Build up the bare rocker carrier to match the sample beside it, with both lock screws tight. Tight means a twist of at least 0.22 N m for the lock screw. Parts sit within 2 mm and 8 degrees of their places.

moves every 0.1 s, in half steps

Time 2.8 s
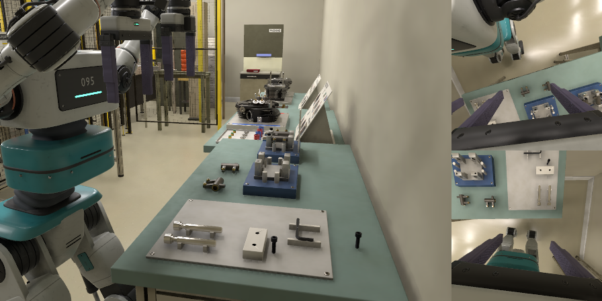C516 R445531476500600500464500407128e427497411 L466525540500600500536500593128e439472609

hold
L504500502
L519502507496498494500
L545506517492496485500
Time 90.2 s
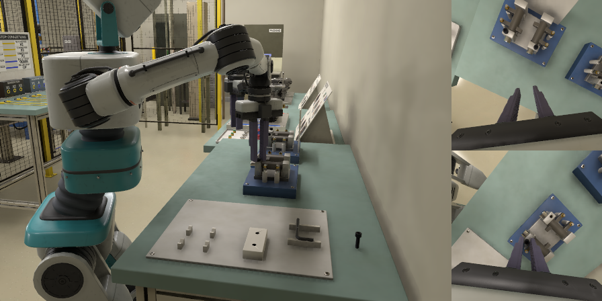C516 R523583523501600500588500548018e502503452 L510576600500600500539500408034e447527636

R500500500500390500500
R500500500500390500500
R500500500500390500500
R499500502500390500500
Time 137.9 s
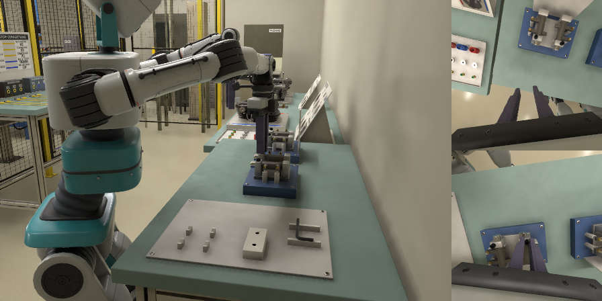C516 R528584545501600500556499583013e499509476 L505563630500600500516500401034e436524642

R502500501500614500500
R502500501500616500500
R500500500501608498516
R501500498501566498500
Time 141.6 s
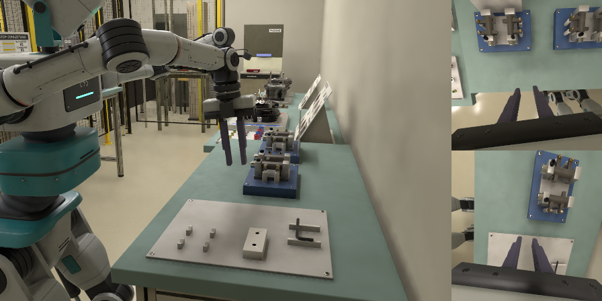C516 R508578493515599496596485478022e450501441 L498563599500600500490500400034e435524628

R557518396494498475500
R558520397494500475497
R558522399494500475494
R558526399496500476500
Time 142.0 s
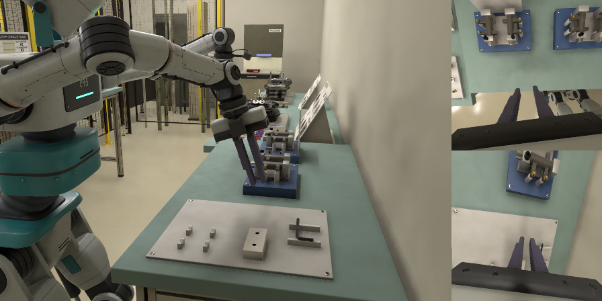C516 R521583470534594493592466480015e448501426 L498563599500600500490500400034e435524628

R558528402495498478500
R557534410494498480500
R553536423495500482500
R541534447497500488500
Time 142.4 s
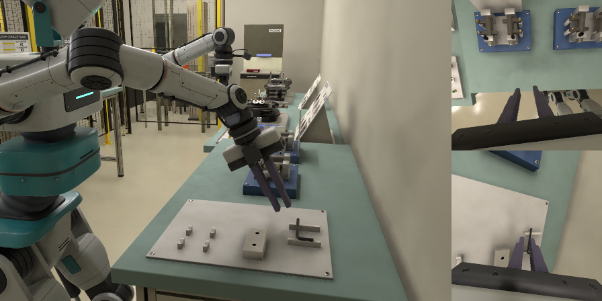C516 R533590452546588490586453482015e446505415 L498563599500600500490500400034e435524628

R529528472499500493500
R514518489
R504506497
hold
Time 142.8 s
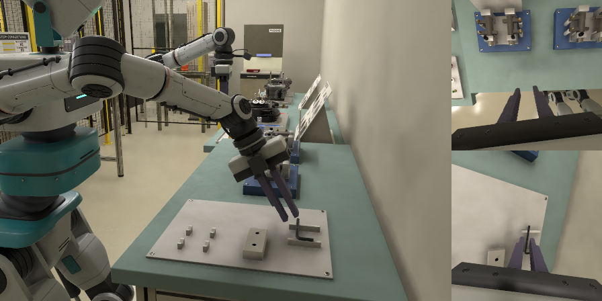C516 R536594450548587490585451482015e446509415 L498563599500600500490500400034e435524628

hold
R508510497499500497500
R518524495
R517528497
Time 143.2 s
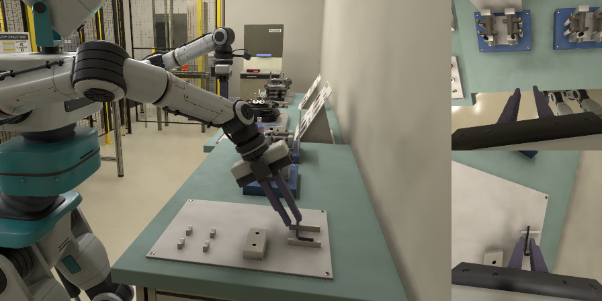C516 R538597449549587489585450482015e447511416 L498563599500600500490500400034e435524628

R514524498
R512520499
R510518498
R508510497
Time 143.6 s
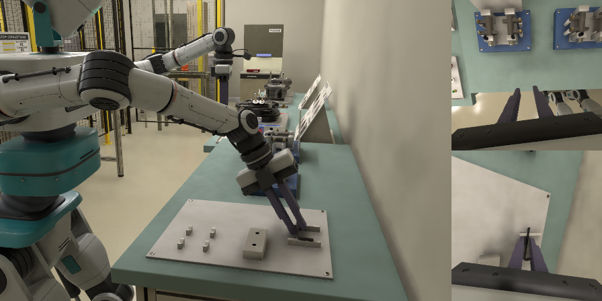C516 R541601448549586490585450482015e449514417 L498563599500600500490500400034e435524628

hold
R500502500
hold
R500502500500500500485
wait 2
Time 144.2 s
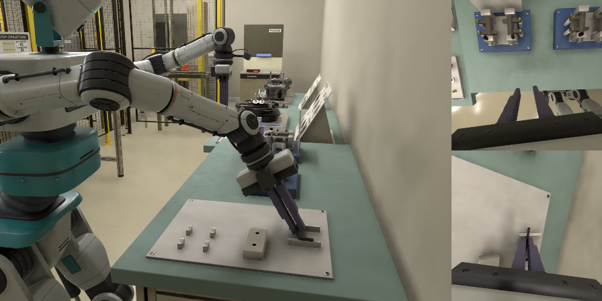C516 R541601448549586490585450482006e449515417 L498563599500600500490500400034e435524628

hold
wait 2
R500480500
R501458503498496499500
R499444511493480501500
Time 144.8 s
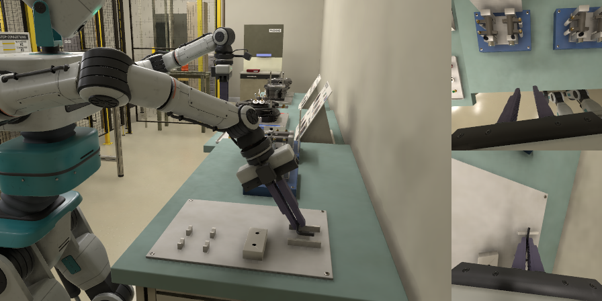C516 R541597448550586490585449484005e448513417 L498563599500600500490500400034e435524628

R498444523487462500500
R498450537480444499500
R495460547474430499500
R494464548470424497500
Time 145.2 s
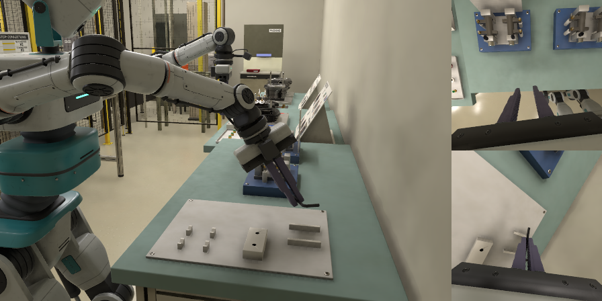C516 R540586456552585498583450526005e446508415 L498563599500600500490500400034e435524628

R494470548469422494500
R496474549469424490500
R494478548468426487500e495488497
R495478547469430485500
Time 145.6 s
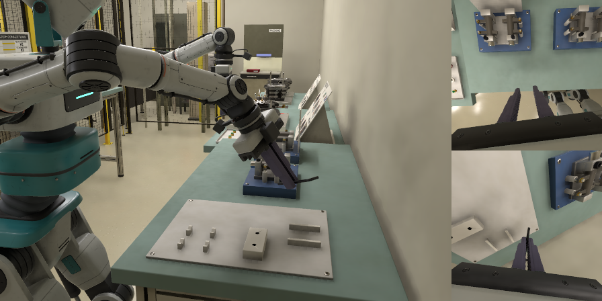C516 R539580467556582509548458577005e445505414 L498563599500600500490500400034e435524628

R496480545469432485500
R495484542470436483500
R494486539473440483500
R494486539474442481500
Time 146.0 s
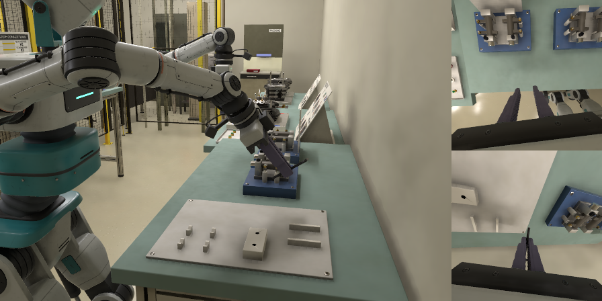C516 R538576476559578520500475597005e444505413 L498563599500600500490500400034e435524628

R496488536472446480500
R497490534474450481500e500492504
R497488534476454482500e501492507
R496490531476456480500
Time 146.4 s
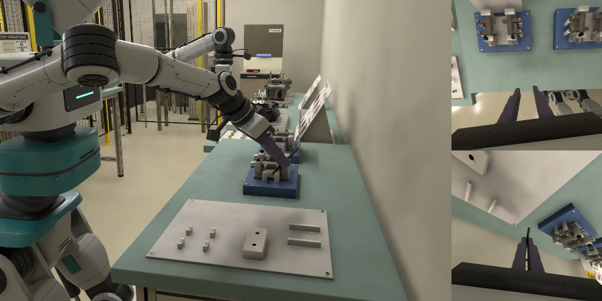C516 R537574483561574527464495593005e444504414 L498563599500600500490500400034e435524628

R496490531475456479500
R496492531476458477500
R496492531477460478500
R496492531476460477500
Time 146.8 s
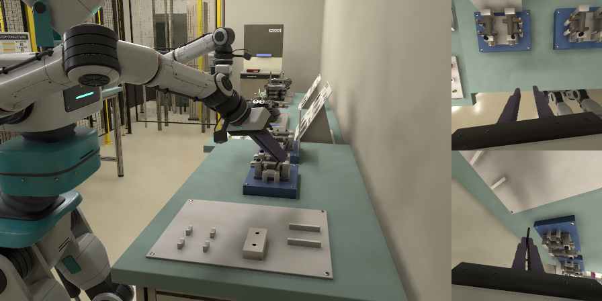C516 R536572491563569535435523572005e445504414 L498563599500600500490500400034e435524628

R496492531476460477500
R496494531475460474500
R497494534472458471500e501490512
R496494536471456468500e502488514
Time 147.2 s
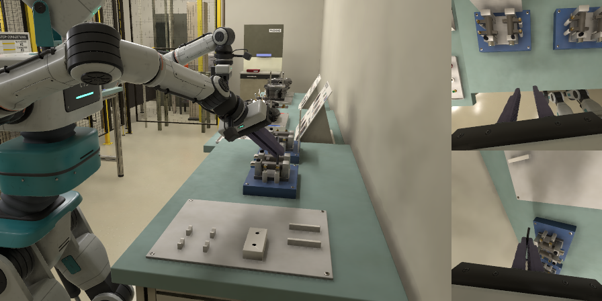C516 R535570498565564542424550542005e445503416 L498563599500600500490500400034e435524628

R495494538470454466500
R494496539465454461500
R495498542464454458500
R495504542465454457500
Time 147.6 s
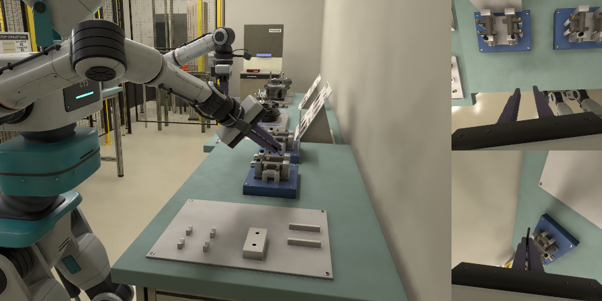C516 R534569507566557549435576499005e446502419 L498563599500600500490500400034e435524628

R494508539467458458500
R495514529474470467500
R498518519484480479500
R499514511494490490500
